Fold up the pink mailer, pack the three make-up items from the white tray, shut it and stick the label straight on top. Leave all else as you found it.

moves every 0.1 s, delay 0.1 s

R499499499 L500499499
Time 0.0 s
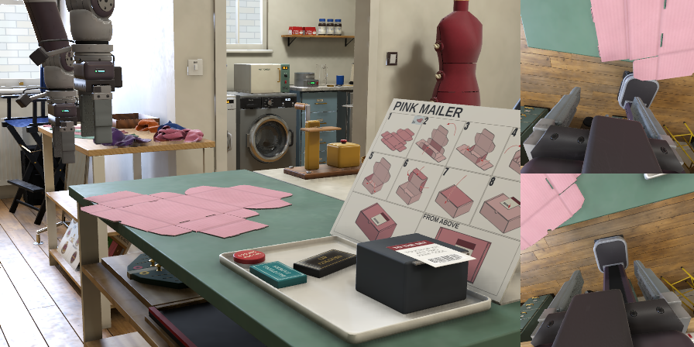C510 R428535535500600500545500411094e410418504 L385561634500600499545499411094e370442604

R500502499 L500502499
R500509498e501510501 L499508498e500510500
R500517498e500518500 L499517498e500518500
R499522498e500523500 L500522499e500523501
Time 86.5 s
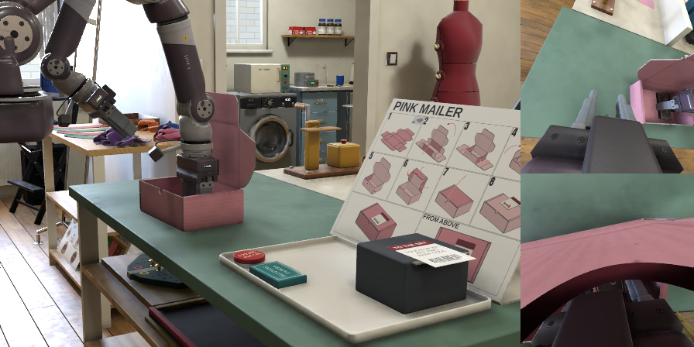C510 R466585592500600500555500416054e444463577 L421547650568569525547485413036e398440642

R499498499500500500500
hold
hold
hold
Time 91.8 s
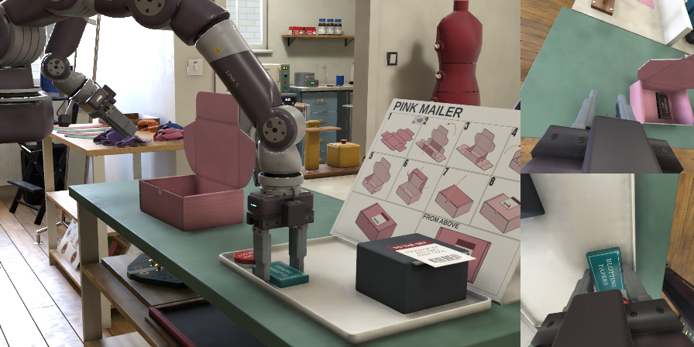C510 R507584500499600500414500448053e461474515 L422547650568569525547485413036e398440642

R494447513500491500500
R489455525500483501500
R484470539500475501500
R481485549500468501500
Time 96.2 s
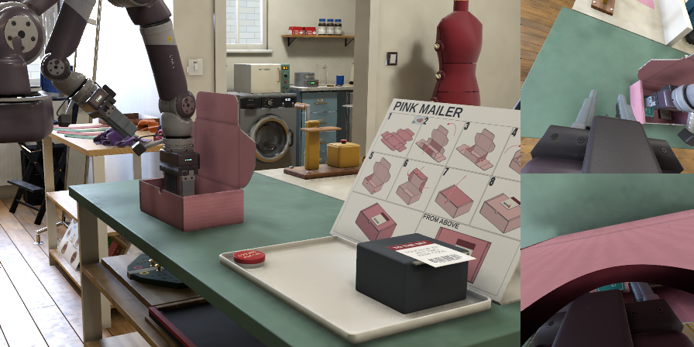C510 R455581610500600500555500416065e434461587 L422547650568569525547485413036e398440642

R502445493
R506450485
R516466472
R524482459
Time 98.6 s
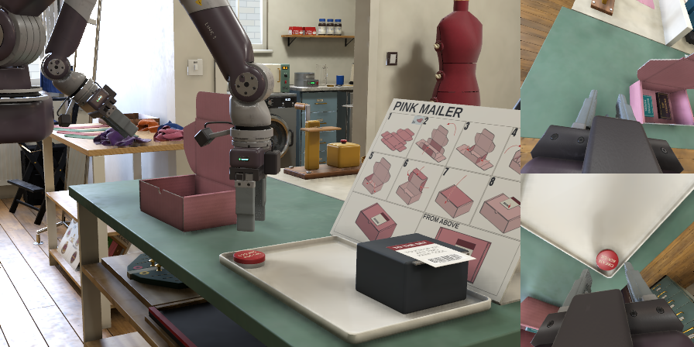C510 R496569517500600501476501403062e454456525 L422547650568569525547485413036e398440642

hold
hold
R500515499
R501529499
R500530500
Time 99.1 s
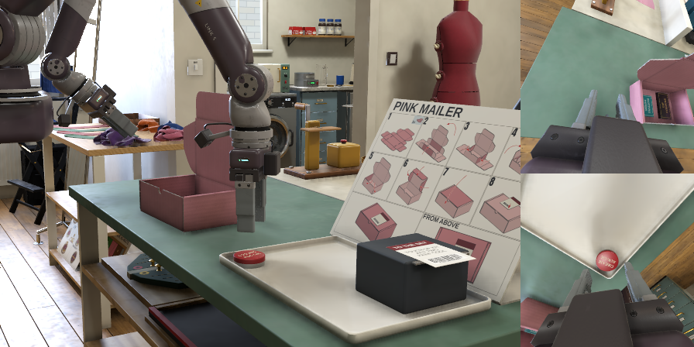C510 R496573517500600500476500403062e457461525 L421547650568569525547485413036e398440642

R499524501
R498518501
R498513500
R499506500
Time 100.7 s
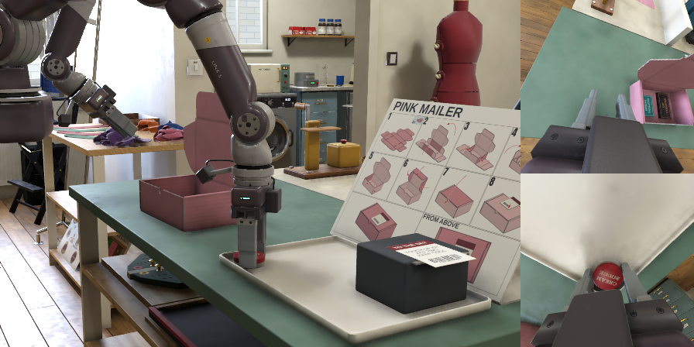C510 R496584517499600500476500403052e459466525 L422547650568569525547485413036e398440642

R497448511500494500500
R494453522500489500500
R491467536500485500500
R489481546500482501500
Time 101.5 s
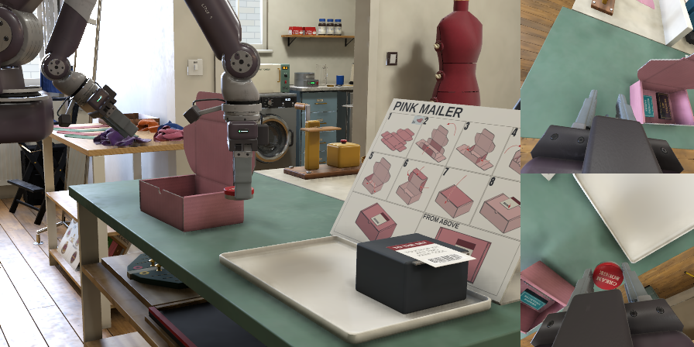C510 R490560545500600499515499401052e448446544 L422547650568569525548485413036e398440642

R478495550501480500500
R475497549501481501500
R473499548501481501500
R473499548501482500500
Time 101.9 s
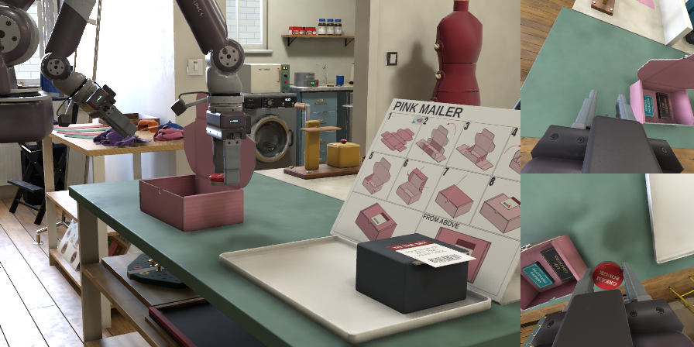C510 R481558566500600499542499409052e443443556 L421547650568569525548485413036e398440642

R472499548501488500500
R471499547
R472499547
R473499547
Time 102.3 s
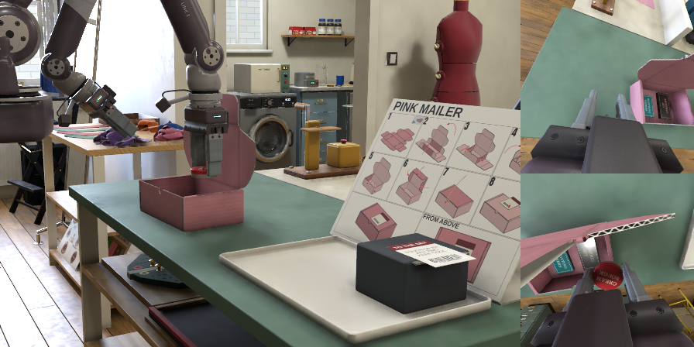C510 R469558586501600499555499416052e436442568 L421547650568569525548485413036e398440642

R473499547
R473501545
R478507537
R484511526
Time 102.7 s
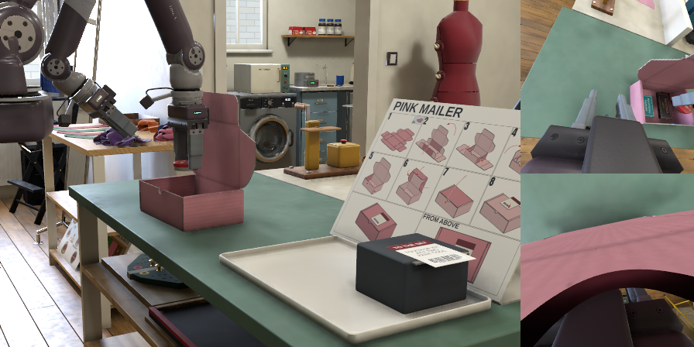C510 R458559606501600499555499416052e430445579 L421547650568569525548485413036e398440642

R491508514
hold
hold
R499499499
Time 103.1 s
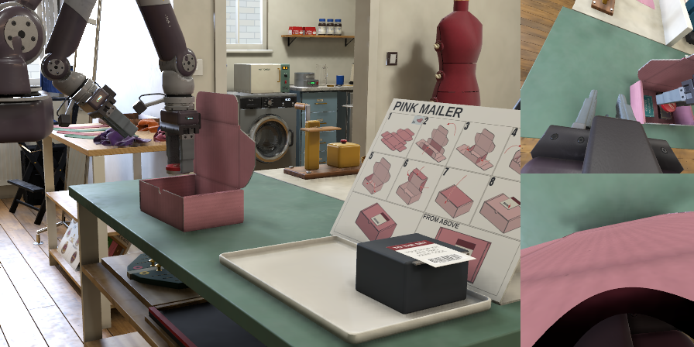C510 R456562611500600500555500416052e430447582 L421547650568569525547485413036e398440642

R499503500
R501519501
R503535502
R502537501
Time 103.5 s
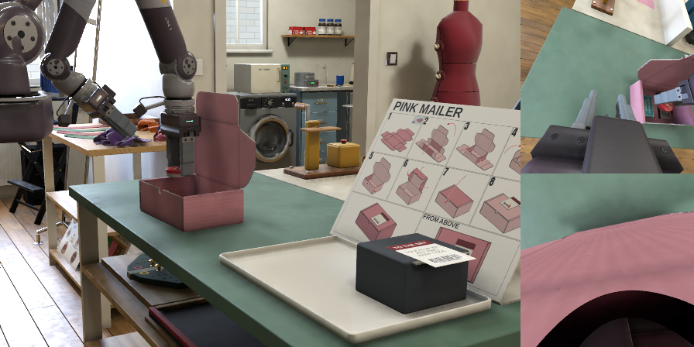C510 R456568611500600500555500416052e432453585 L421547650568569525547485413036e398440642

R501529500
R499521499
R499515499
R499508499
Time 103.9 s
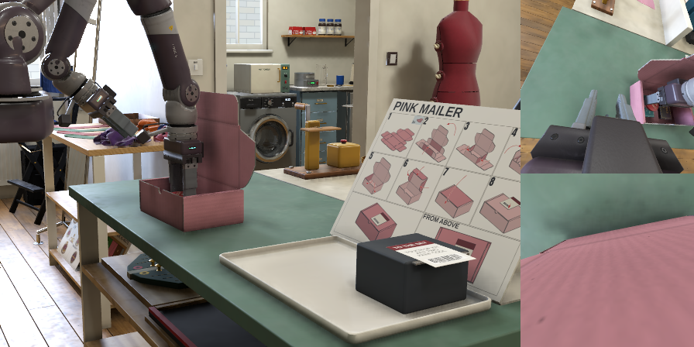C510 R456580612500600500555500416052e435461588 L421547650568569525547485413036e398440642

R499502499500500500513
R499499499
R500498500
hold
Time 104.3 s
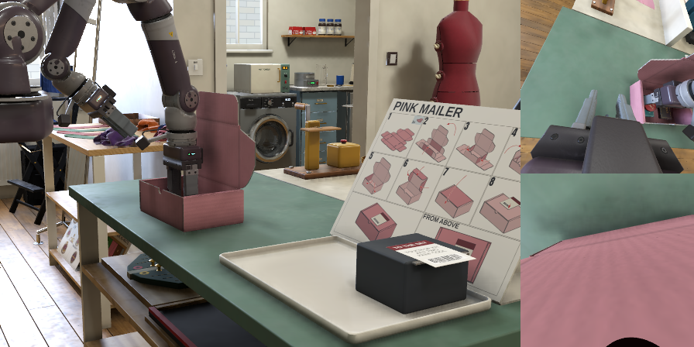C510 R456581612500600500555500416065e435462588 L421547650568569525547485413036e398440642

hold
R499499499
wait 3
R499479499
R499458499
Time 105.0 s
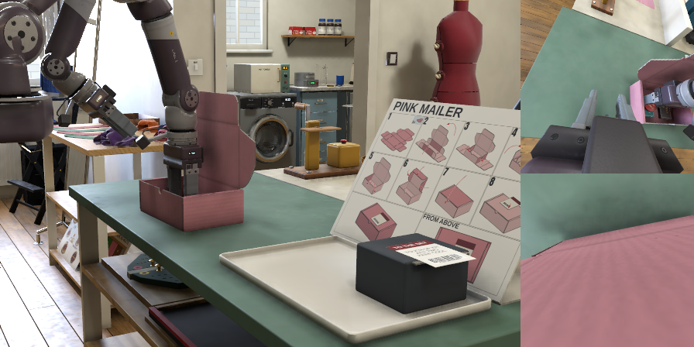C510 R456580612500600500555500416065e434459587 L421547650568569525547485413036e398440642

R500450497
R501453492
R504461479
R507470466
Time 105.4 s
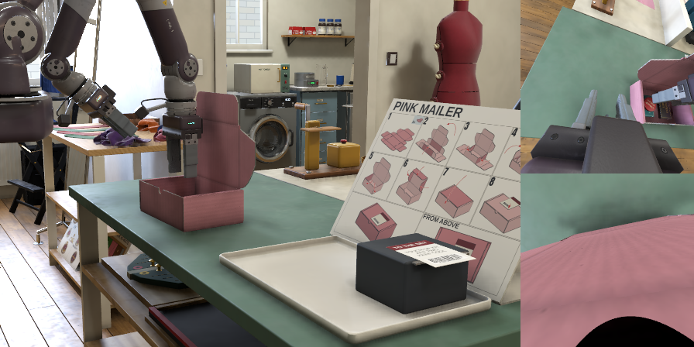C510 R457560610501600501555500416065e430444579 L421547650568569525547485413036e398440642

R510480458
R511487454
R511490452
R511491452
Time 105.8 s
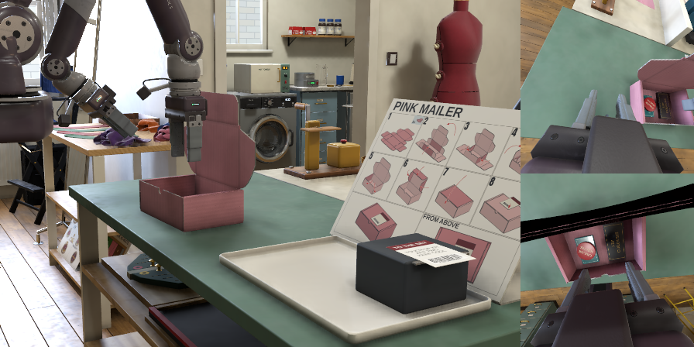C510 R462553592500600501555501416065e431437567 L421547650568569525547485413036e398440642

R511491451
R510491455
R505494471
R501498489
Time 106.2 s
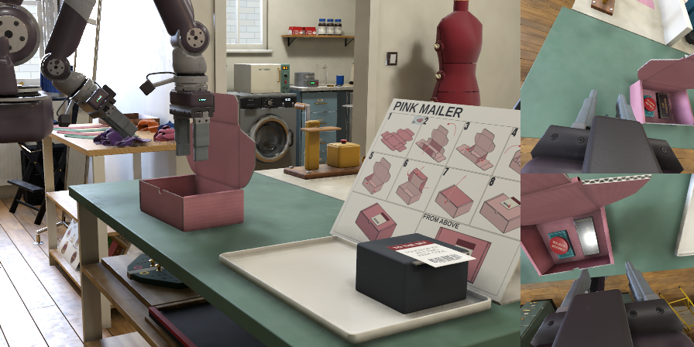C510 R466549573500600501555501416065e431433556 L421547650568569525547485413036e398440642

hold
hold
hold
B495494503
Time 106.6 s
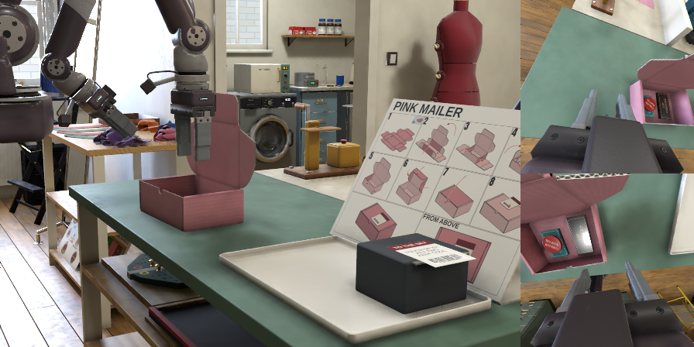C510 R467549572500600500555500416065e432433556 L422547650568569525547485413036e398440642

B487483509
B479471516
B472462520
B467455523
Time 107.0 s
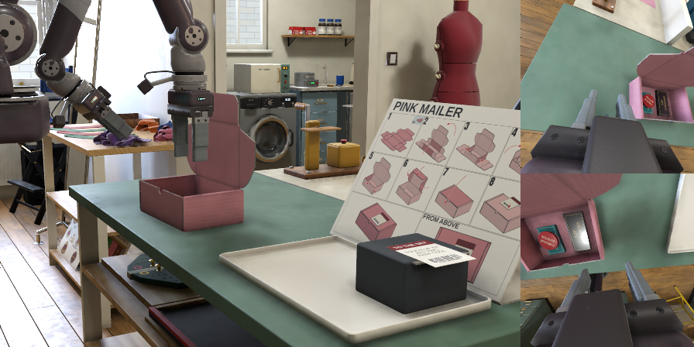C510 R464549566500600500558500418065e429433546 L417547643567569527550484415036e393440629

B466453524
B467454524
B470459522
B476467518
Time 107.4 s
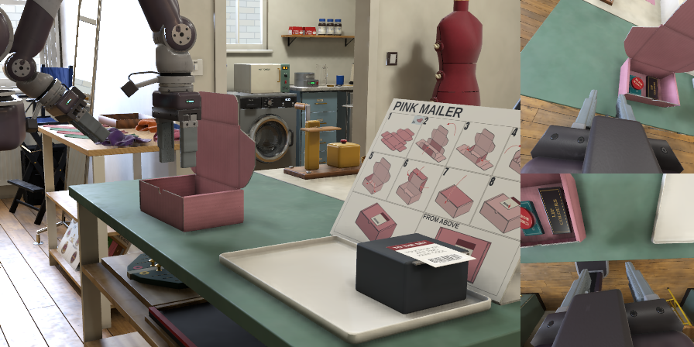C510 R461549548500600500563500422065e428433528 L408547621565569532556485419036e385440609

B484479511
B492490505
hold
hold
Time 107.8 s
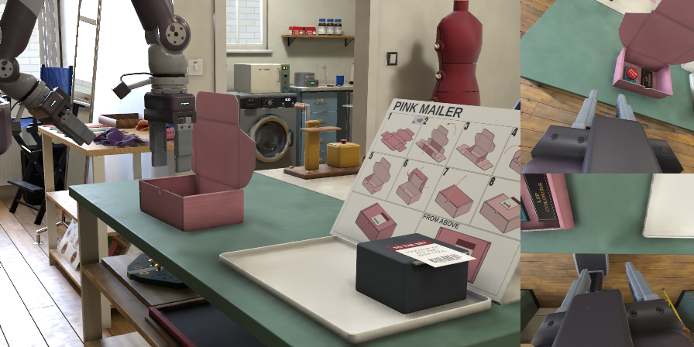C510 R460549541500600500565500424065e427433522 L404547612564569534559485420036e383440603

hold
hold
hold
hold
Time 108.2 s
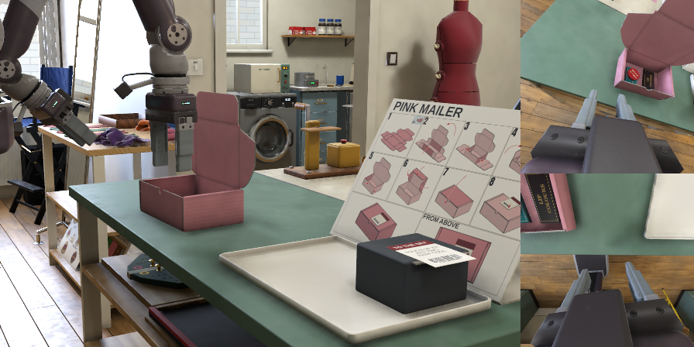C510 R460549542500600500565500424065e427433522 L405547614564569534559485420036e383440602

hold
hold
hold
R512495506507507490470e500501500 L510495514503500501500e488491500
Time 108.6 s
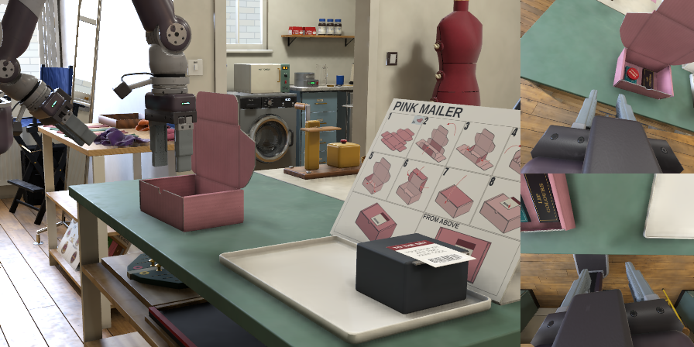C510 R460549542500600500565500424065e427433522 L405547614564569534559485420036e383440602

R525491513513513481500e489494492 L521491529505501502500
R530488515516510477500 L525490535506501503500
R531487516515503475500 L525490535506501503500
R531486516514500475500e499500498 L525489535506501502500
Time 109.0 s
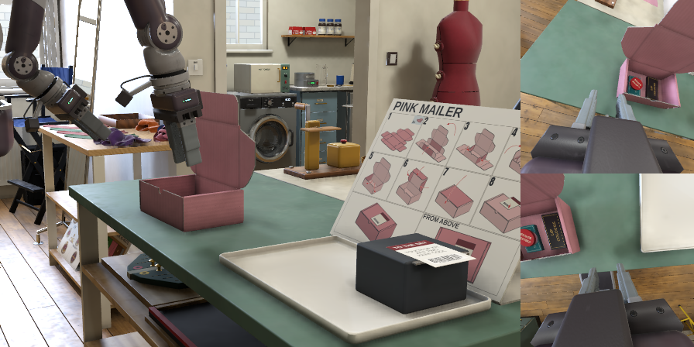C510 R470546547527595516555499416035e423432519 L414544626562569538558492419036e377435604

R531486516514500475500 L525490535506500502500
R530486515515500475500e503504501 L525490534506500503500e498499504
R529485515515498476500 L525490532506503503500
R521486517516489483500 L522490520504513502500
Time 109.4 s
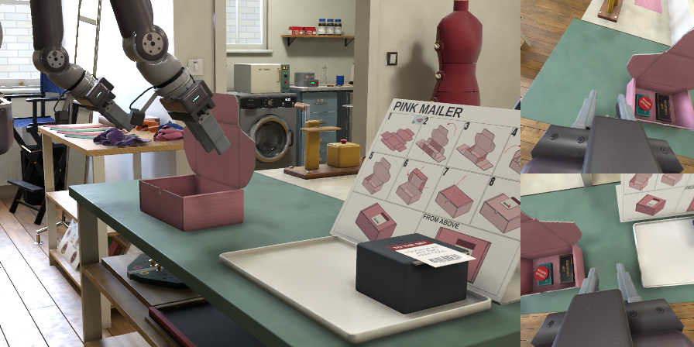C510 R484540554557574534554496416035e426435520 L425541641560568542556501417036e377434607

R512488520516478491500 L517493508502523502500
R506490521516472496500 L514495502501528503500
R504491520516470497500 L514496500500530503500
R503491519515470497500 L514496500500530503500
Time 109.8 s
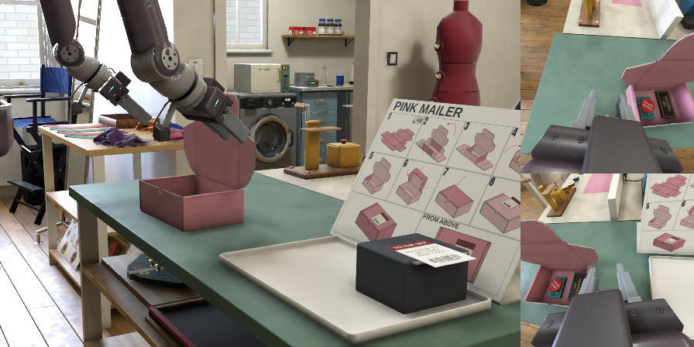C510 R489536563549556567578506437035e436441514 L434538645569569522526506404036e373434614

R503490519515470497500 L513496500500530503500
R502490518516470498500 L512496499500530503500
R500490517516470498500 L512497499500530503500
R500490516516470497500 L512498499500530503500
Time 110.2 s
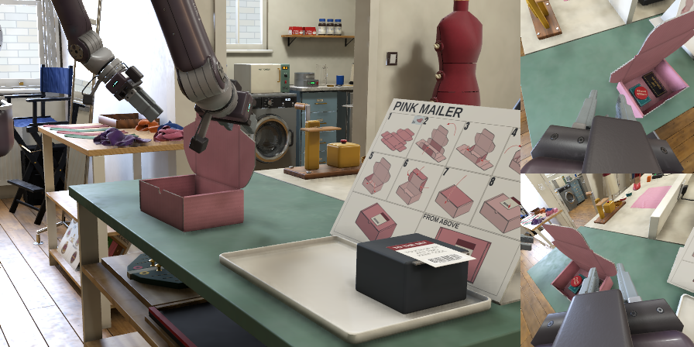C510 R491532572516536592597513479035e450452511 L440536645569572492481506402036e375438622

R500490515516470497500 L511498499500530503500
R499490515516471497500 L510498499500530503500
R498490515516471497500 L510498500500530503500
R497491514516471497500 L510499500500530503500
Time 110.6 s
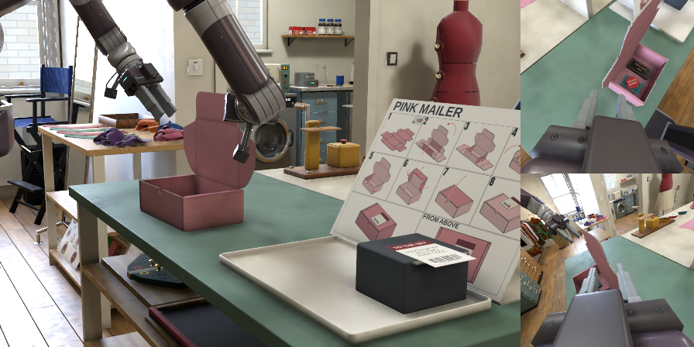C510 R491527579475515596597508524035e461471514 L446535645555575463440505420036e380447629

R496492514515473498500 L511501499500527503500
R495493517510482499500 L512505496500518502500
R493495520505492499500 L513508494500508501500
R494496513 L508505495500502499500
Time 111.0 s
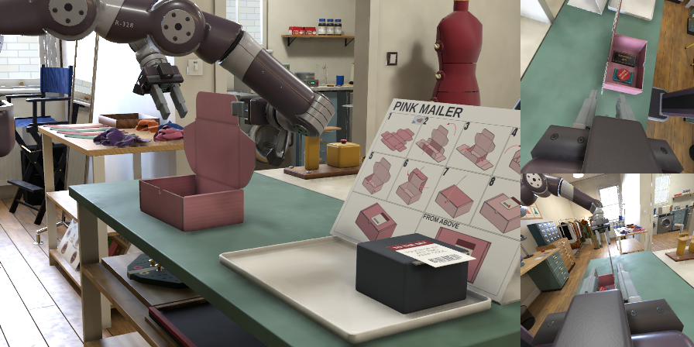C510 R491525586445501584584499555035e465490521 L451537645537577448417501444036e388460631

hold
R498498499501500500500
hold
L500499500500500500500
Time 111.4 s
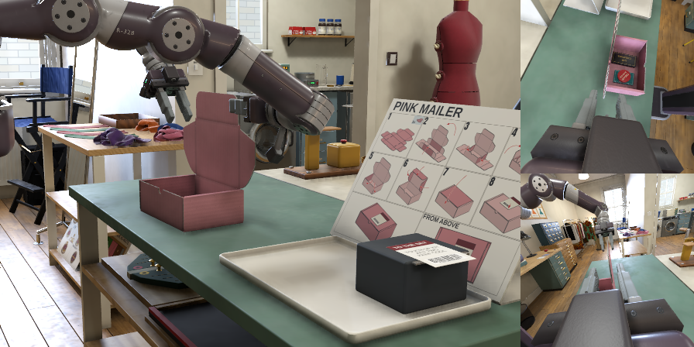C510 R490524588445500583583498555035e464491522 L453538644537577447417502445036e388461631

hold
hold
hold
hold
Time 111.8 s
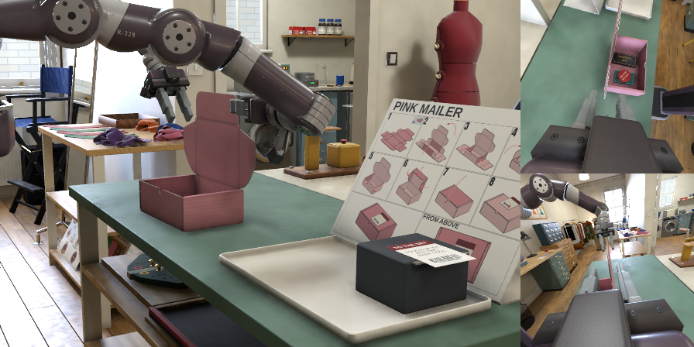C510 R490524589445500583583498555035e464491522 L453538645537577447417502445036e388461631

L499499498
R498499499
hold
L499498499
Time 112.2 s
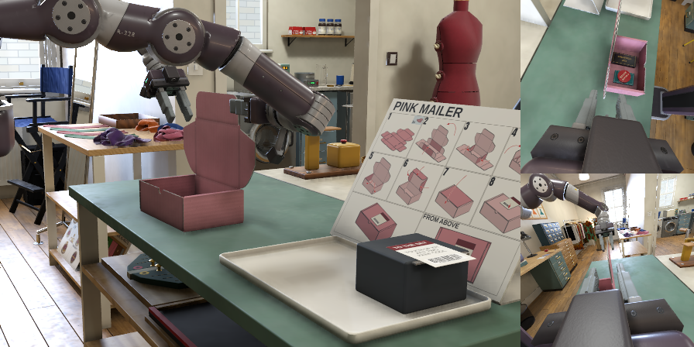C510 R490524588445500583583498555035e464491522 L453538644537577447417502445036e388461631

hold
L499499499
R495499504 L501504496
R490499511 L506511490
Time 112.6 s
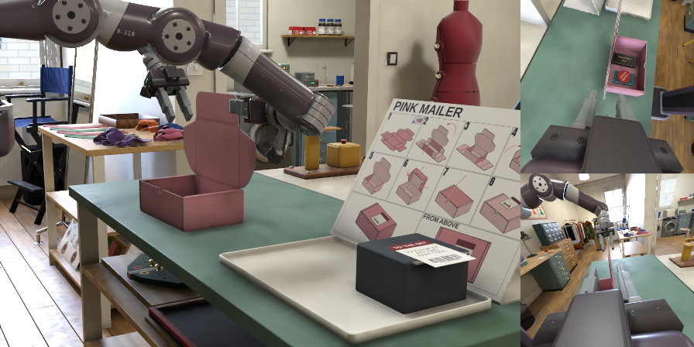C510 R490524589445500583583498555035e464491522 L453538644537577447417502445036e388461631

R487499516 L509516486
R486499518 L510517485
R489498514500500500465 L508513488500500500464
R494499506 L503506494
